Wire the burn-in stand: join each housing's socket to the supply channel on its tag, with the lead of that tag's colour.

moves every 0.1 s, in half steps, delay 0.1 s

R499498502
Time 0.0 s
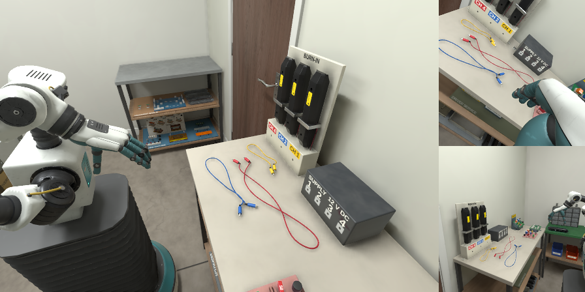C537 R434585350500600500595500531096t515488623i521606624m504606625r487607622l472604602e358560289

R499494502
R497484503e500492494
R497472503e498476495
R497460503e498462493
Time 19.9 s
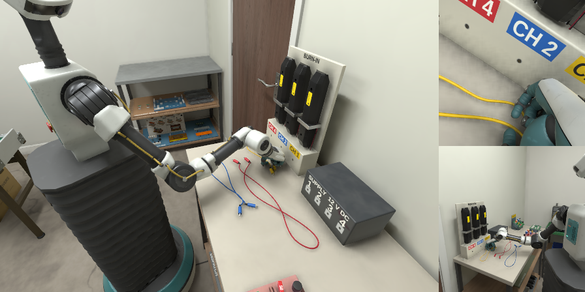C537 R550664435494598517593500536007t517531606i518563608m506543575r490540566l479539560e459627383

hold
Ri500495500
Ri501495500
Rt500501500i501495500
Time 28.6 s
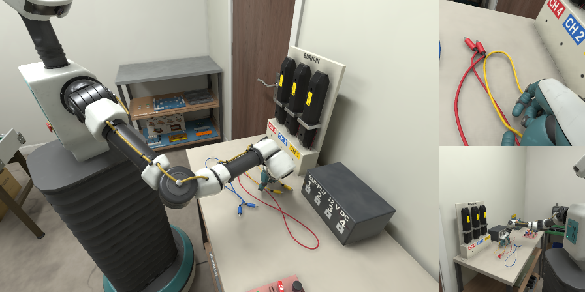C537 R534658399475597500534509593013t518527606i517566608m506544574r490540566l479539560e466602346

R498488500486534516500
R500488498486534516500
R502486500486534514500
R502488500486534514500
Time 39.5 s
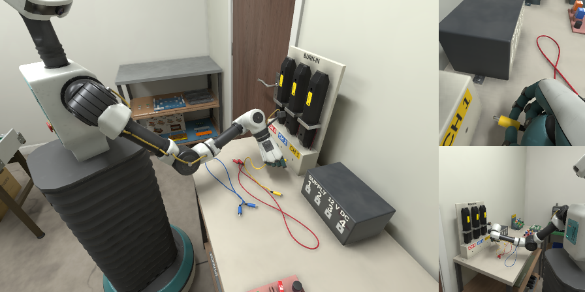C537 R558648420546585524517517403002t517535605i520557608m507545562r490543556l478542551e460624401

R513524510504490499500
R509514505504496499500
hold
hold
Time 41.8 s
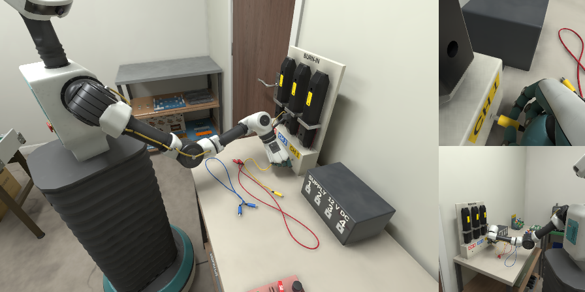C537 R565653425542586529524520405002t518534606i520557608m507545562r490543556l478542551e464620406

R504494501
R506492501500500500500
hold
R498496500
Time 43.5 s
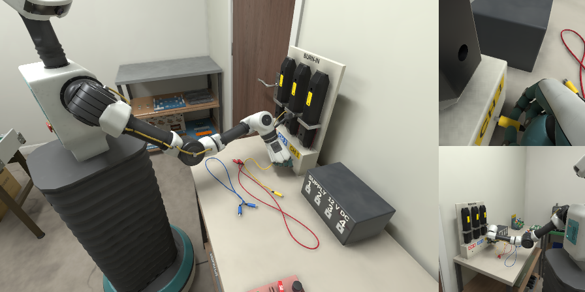C537 R566653425541587529524520405001t518535606i519557608m507545563r490543556l478542551e465618407

R511492507
R513492506
R511492507
R509490507
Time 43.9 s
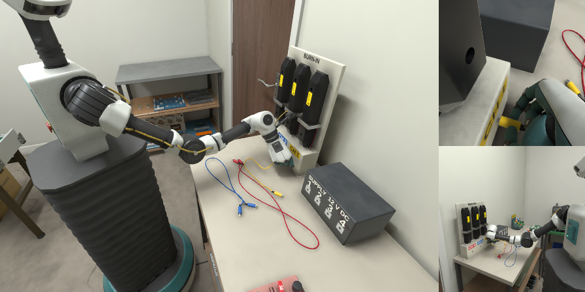C537 R567652425541587529524520405001t517535606i519557608m507545562r490543556l478542551e466617408

hold
hold
R509492507501500496500
R511492511503498490500
R514492512504498485500
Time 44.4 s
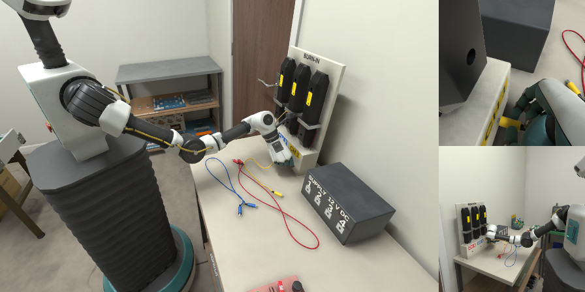C537 R567652425541586529524520405001t516535606i519557608m507545562r490543556l478542551e466617408

R516492512504498487500t504519489i504480487
R518490514
hold
hold
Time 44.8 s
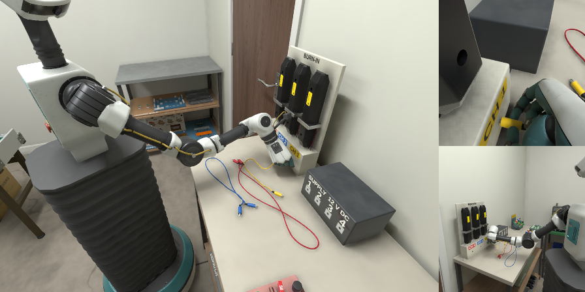C537 R568652425547583530525520405000t514536605i518558609m507545562r490543556l478542551e465618407

hold
hold
R501492508
R493492505t505516490i504481487
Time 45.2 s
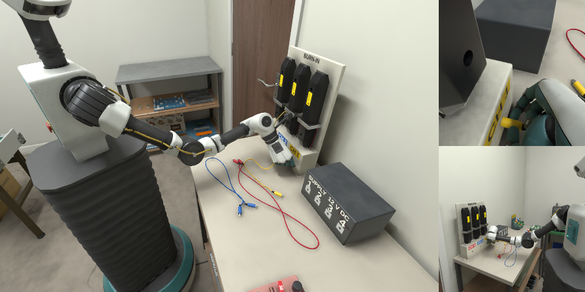C537 R569652426547583530525520405000t514536605i518558609m507545562r490543556l478542551e465618407

R490494503
R490494503t504515491i504482488
hold
Ri504483488
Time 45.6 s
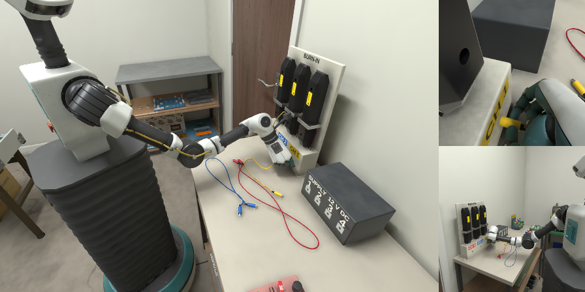C537 R568652426547583531526520406000t516536606i518558609m507545562r490543556l478542551e464620406

Rt502514492
hold
R496494501
hold
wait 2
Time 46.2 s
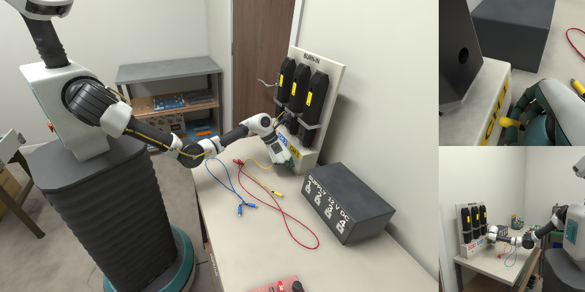C537 R568652426547583531526521406000t517536606i518557609m507545562r490543556l478542551e464620406

Rt501512493i503486491
Rt500505498i501493497
Rt500499500i500501500
Rt500497500i499503500
Rt500495500i499504500
Rt500492500i499509498m500499504r500498503l500499503
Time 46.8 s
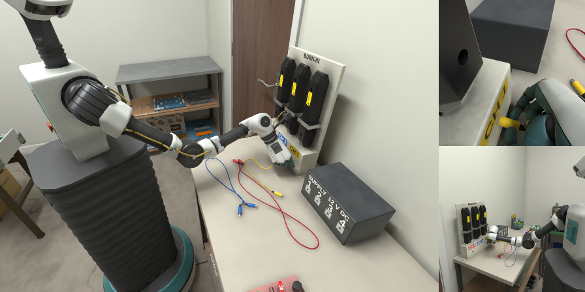C537 R568652426547583531526521406004t516533606i518560610m507545562r490543556l478542551e464620406

Rt501495501m500499506r500499503
Rt501498500i500504499m500500507r500498507l501498506
Rm500500506l500499504
Ri500499500m500500505r500500503l500500503
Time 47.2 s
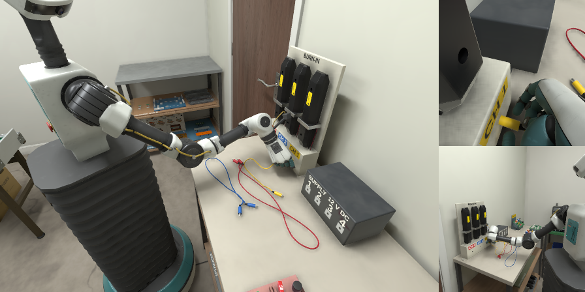C537 R568652426547583531526521406014t517528606i517568608m507544569r490541562l479540556e464620406

Ri500499500m500500504r500500502l500500502
Rr500500502
hold
Rl500500501
hold
Rr500499501
R498496500l501499501
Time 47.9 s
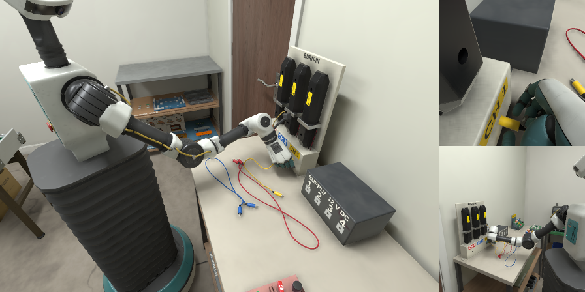C537 R568652426547583531526521406013t517528606i517567608m507544574r490540566l478539559e464620406

hold
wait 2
R481476496498502500500t500497501i500502500
R466456488496506501500
R450446470492510501500t500498500
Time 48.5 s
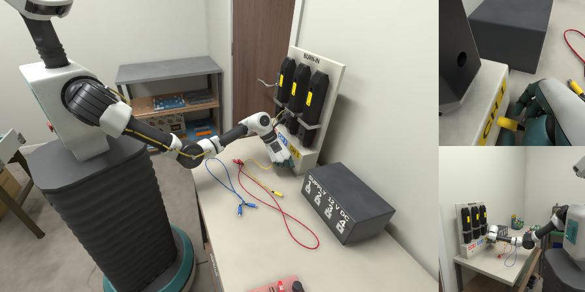C537 R566650425547583530525520405015t517526607i517568608m507544574r490540566l479539560e464620405

R443454449488514502500
R442476427486516502500
R447504414486516502500
R452524409486518504500
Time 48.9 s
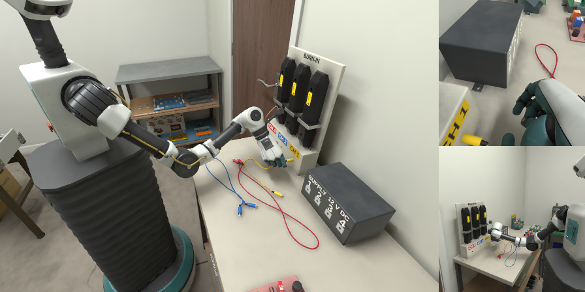C537 R556643413549585519516512402016t517525606i517569608m507544574r490540566l479539560e460625398

R457532413486518504500
R460532422486516502500
R463532432488514502500
R471526447492510501500
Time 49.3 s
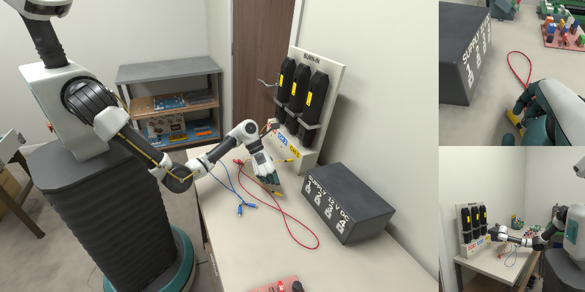C537 R548650396549587505504503400016t517525606i517569608m507544574r490540566l479539560e455629384

R479518462494508501500
R487510479
hold
hold
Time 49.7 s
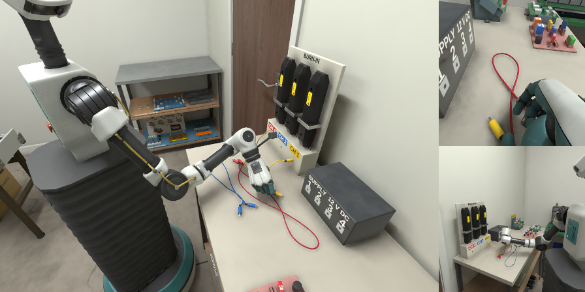C537 R544654389549587500499500400016t517525606i517569608m507544574r490540566l479539560e452631377

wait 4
R498498502
hold
hold
R498496500
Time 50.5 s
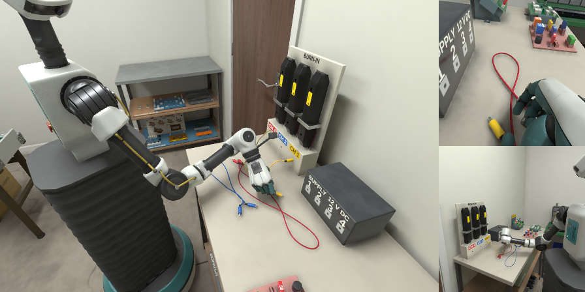C537 R544654389548588500499500400016t517525606i517569608m507544574r490540566l479539560e452631378

R500498500
R510508501
R520522501500502502500
R523532503500504502500
R520532501
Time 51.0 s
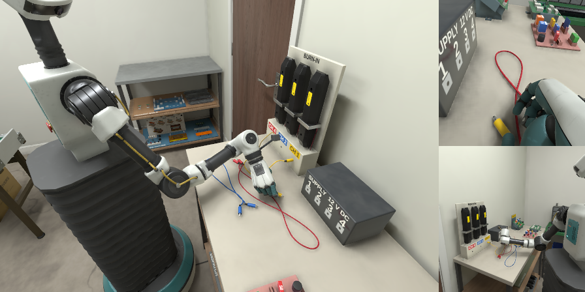C537 R547658389548588499498500400016t517525606i517569608m507544574r490540566l479539560e453630379

R512528500
R506518497500502498500
R500508498
hold
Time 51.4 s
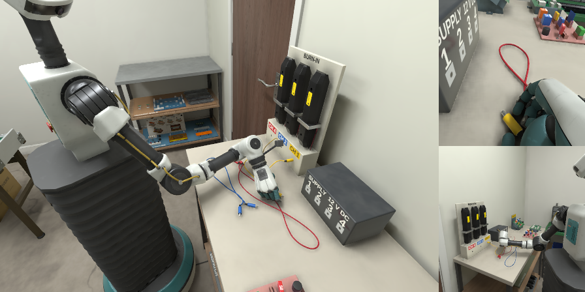C537 R550664389548588498497500400016t517525606i517569608m507544574r490540566l479539560e454630383

hold
Rt500505500i500495500
hold
R498494500i500495500
Ri501495500
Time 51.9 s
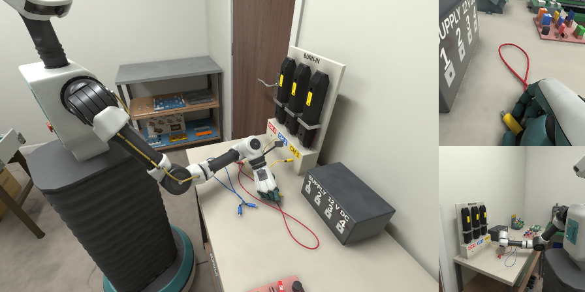C537 R550664389548588498497500400011t517529606i517565608m507544574r490540566l479539560e454630383

Rt500501500i501495500
Rt500502500i501495500
Ri500494500
Rt500501499i500498498
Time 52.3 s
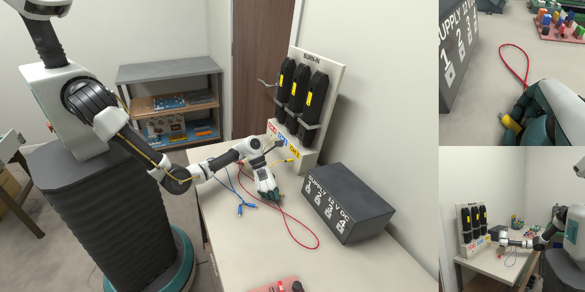C537 R550663389548588498497500400006t517531607i518560608m507544574r490540566l479539560e454630383

Rt501503498i501497497m500500498r500501498l500501498
Rt501507497i501495496m500500497r500500497l501500497
Rm500500497r500500497l501500497
Rt500507498i501493497m500500497r500500497l501500497
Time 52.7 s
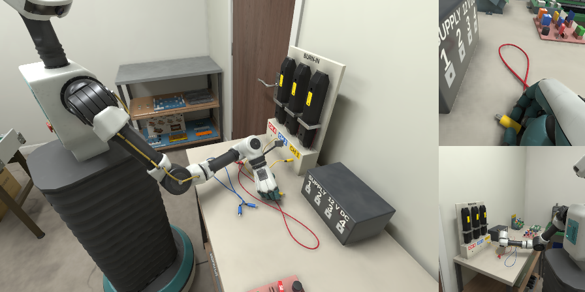C537 R550663389548588498497500400003t518533605i519558607m507544572r490540565l479539558e454630383

Rm500500497r500500497
Rt501506498i502492497m500500497r500500497l500500498
Rm500500497r500500497l500500498
Ri501492496m500500497l500500498
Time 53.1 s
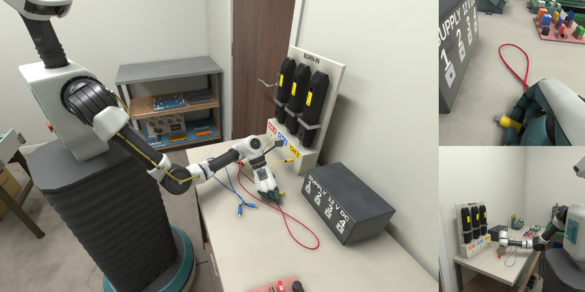C537 R550663389548588498497500400002t517534606i519557608m507544569r491540561l479539555e454630383

Rm500500497r500501497l500501498
hold
Rt501506497m500500497l500501499
R498482500502496500500m500501498r499501499l500501499
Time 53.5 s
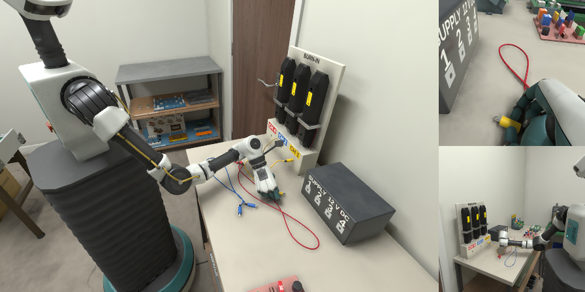C537 R550663389548588498497500400001t517534606i518557608m507544565r491541558l479540552e454630383

R498460500504490499500
R513446488508482499500
R531444478512474498500r500501499l500501499
R546458468516470498500
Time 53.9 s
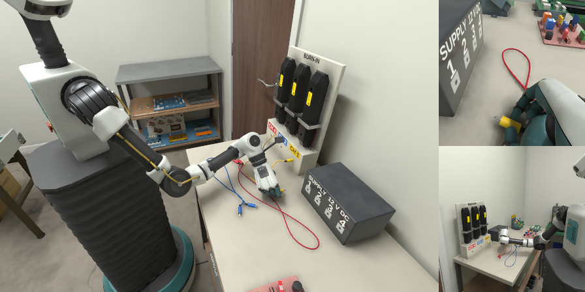C537 R551658388548588504503503400002t517534606i518557608m507545563r490541557l478541552e455629378

R550478467516472498500
R545494470512476498500
R535500477510482499500
R520500485506488499500
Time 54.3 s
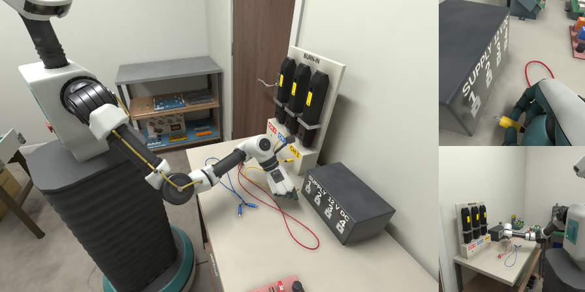C537 R561653382546586522522513403002t517534606i518557608m507545563r490542556l478542551e460621364

hold
hold
hold
R505494505497496506500
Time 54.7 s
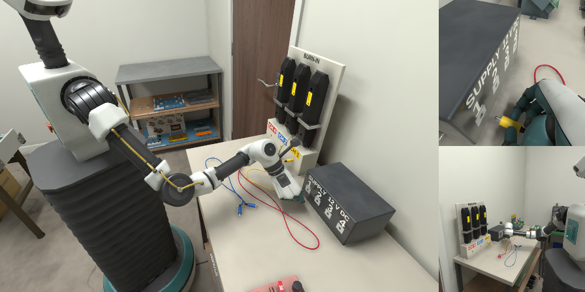C537 R564653381545585527528515405002t517534606i518557608m507545563r490542556l478542551e460619361

R513494510496492513500
R517492510496490517500
R513494508496492515500
hold
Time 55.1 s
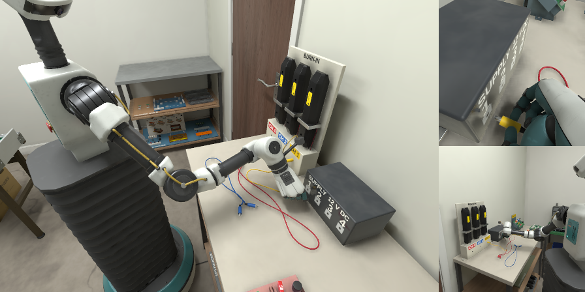C537 R566653382538589527531515406002t517534606i518557608m507545563r490542556l478542551e464618366

hold
hold
R498496500
hold
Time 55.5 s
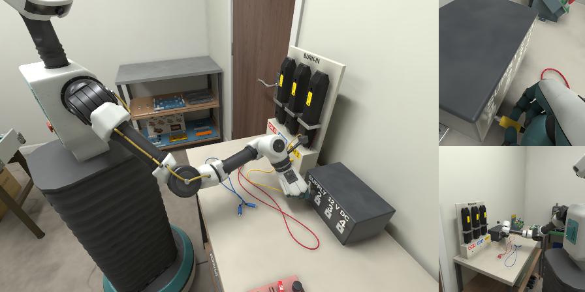C537 R567653382534590526532515406002t517534606i518557608m507545563r490542556l478542551e465618368

R500496502
R502496502
R504496501
R506496503
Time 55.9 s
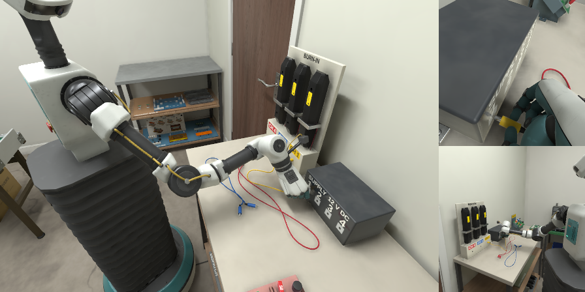C537 R567653382534590526532515406002t517534606i518557608m507545563r490542556l478542551e466618369

R506494503
R506492503
hold
R504494503
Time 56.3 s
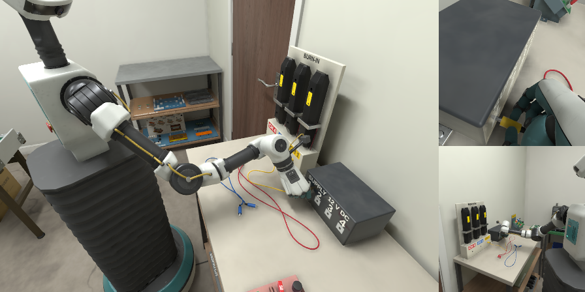C537 R569653383534590526531515406002t516535606i518557608m507545563r490542556l478542551e467617371

hold
R498498502500500500500
R498496502
hold
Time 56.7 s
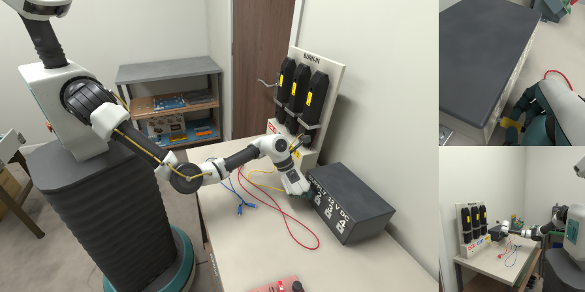C537 R569653383534590526531515406002t516535606i518557608m507545563r490542556l478542551e467617371

hold
hold
hold
Rt503507497i502491494r500501500
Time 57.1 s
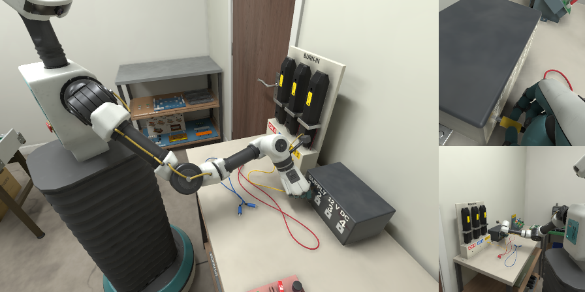C537 R569653383534590526531515406002t517535606i518557608m507545563r490542556l478542551e467617371

Rt503513494i503486491m500500501l500499501
R501494504t504517490i504482487
R503494506t504518490
R505492507t504519490i504480487m500500499l501501500
R507492509i504480486
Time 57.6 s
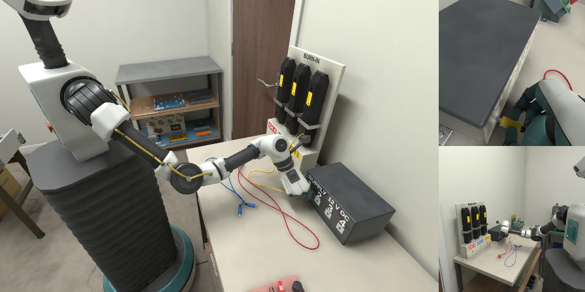C537 R569653383534590526531515406001t517535606i519557608m507545564r490543556l478541552e467617371

R509492509
R511494511
R512494513500500500500
R512492513
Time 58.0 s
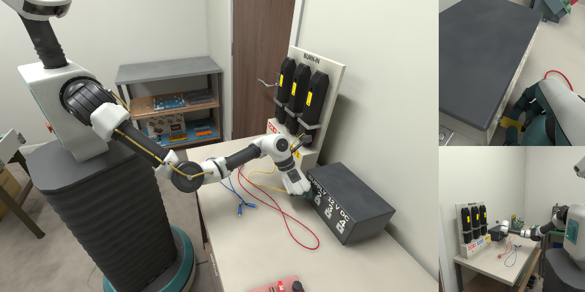C537 R570652383534591526531515406001t516536606i519557609m507545563r490543556l479542551e467617373

R514492514
R514492514
R516492516
R516492516t505518489
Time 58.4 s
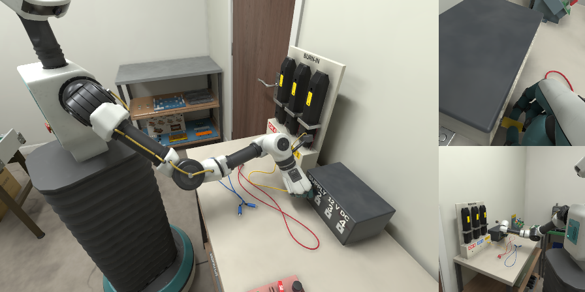C537 R570652383533591525530515406000t515536606i518557609m507545563r490543556l479542551e468616375

hold
hold
R501492508
R494494503t504517490i504481487
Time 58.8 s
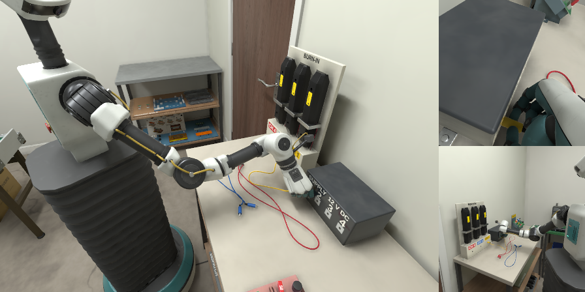C537 R571652383533591525530515406000t515536606i518557609m507545563r490543556l479542551e469616376

R492494503500498498500
R490494503t504516491i504482488
Rt503515491
Ri504483488
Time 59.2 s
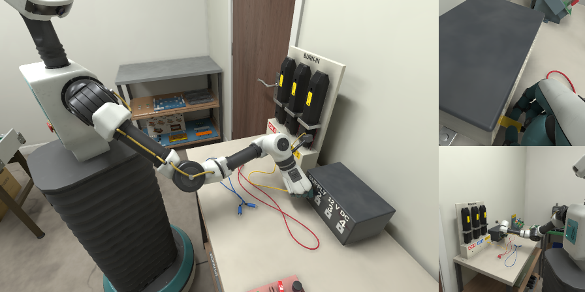C537 R570652383534590525531515406001t517536606i518557609m507545563r490543556l479542551e468617373

hold
R494494503
R496494501
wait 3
R496496501
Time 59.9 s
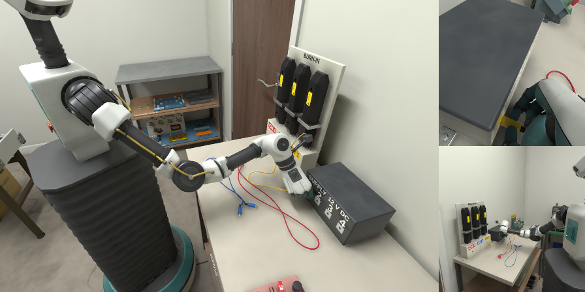C537 R570652383534591526531515406001t517535606i518557609m507545563r490543556l479542551e468617373

hold
hold
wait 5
Rt501515491i504483489
Rt500508495i502490494
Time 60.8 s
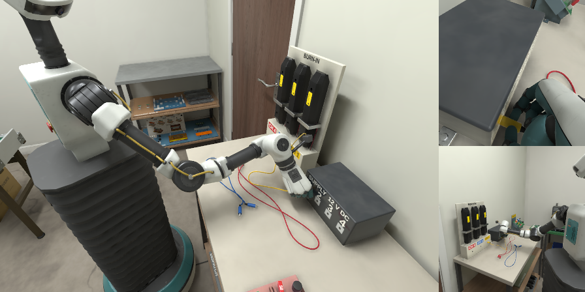C537 R570652383534590526531515406001t517535606i518557609m507545563r490543556l479542551e468617373

Rt500501500i500499500
Rt500498500i500502500
Rt501496501i500504500
Rt500492500i499510499m500499502r500499502l500499501
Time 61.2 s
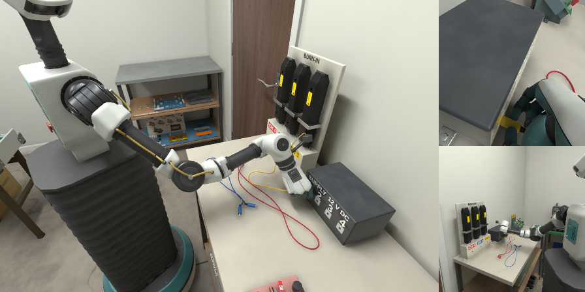C537 R570652383534590526531515406003t517534606i518559609m507545563r490543556l479542551e468617373

Rt500492501i499509499m500499506l500498503
Rt500497500i499505499r500498506l501497504
Ri500500499m499500506r500499504l500499505
Rm499500506
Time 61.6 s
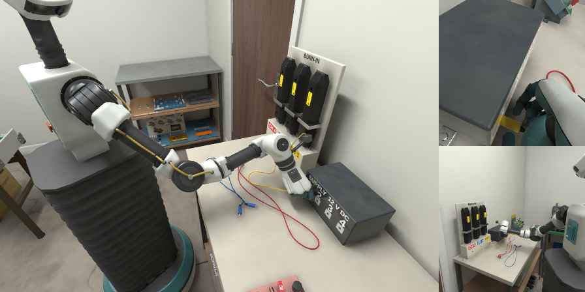C537 R570652383534590526531515406014t517527607i517568608m507544568r490541561l479539555e468617373

Rr500500502l500500504
hold
R498496500m500500501r500500502
Rr500500502
R492486499498500500500t500496500i500503500
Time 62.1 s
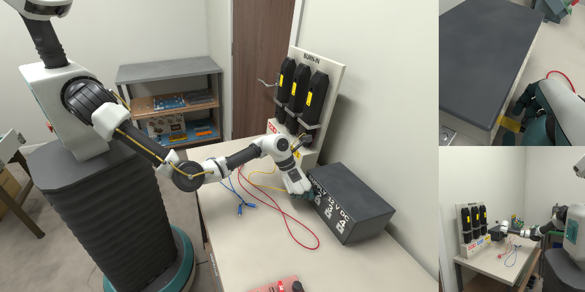C537 R570652383534590526531515406013t517528607i517567608m506544574r490541564l478539560e468617373

R475466497496498501500r500500502
R456450506492494499500r500499501
R438444522486488500500
R427452544480486501500
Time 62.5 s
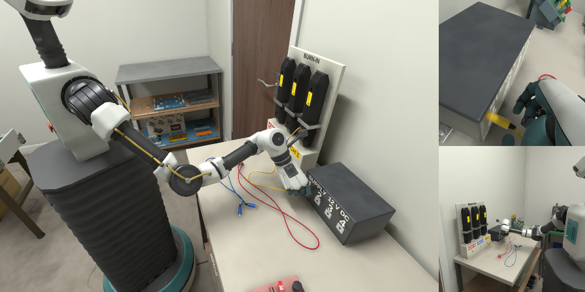C537 R565646384534591523533511406018t517524607i517570608m506544574r490540566l478539560e466617368

R424466564478486501500
R423482578480486499500
R426494586482486498500
R427502588482488498500
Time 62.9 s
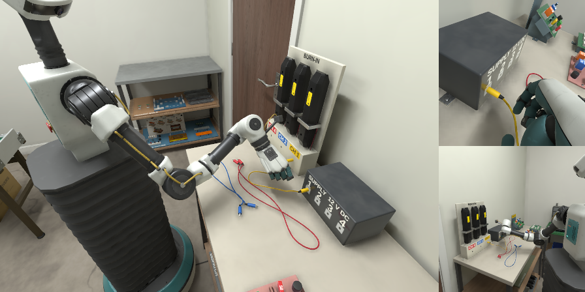C537 R550640396533594513543497410018t517524607i517570608m506544574r490540566l478539560e460624372

R428508586481490496500
R430512586483492494500
R428516586485494494500
R430518586485496496500
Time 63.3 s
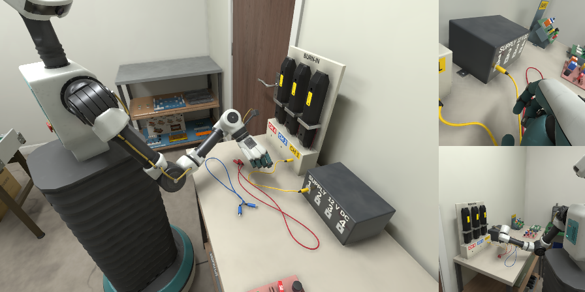C537 R536643413535594503548485414018t517524607i517570608m506544574r490540566l478539560e448634390

R432522581485498496500
R435524577487498496500
R440524568489500495500
R451518557491500495500
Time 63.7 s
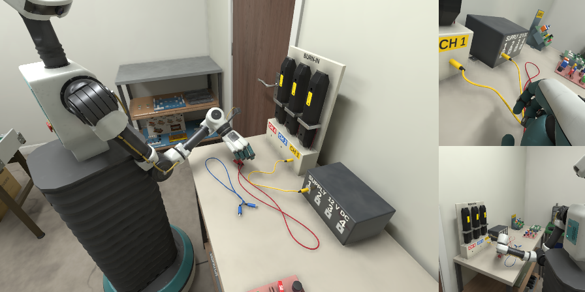C537 R522648429538592494549475416018t517524607i517570608m506544574r490540566l478539560e432638408

R461514545494500497500
R474510532496502499500
R486504516
hold
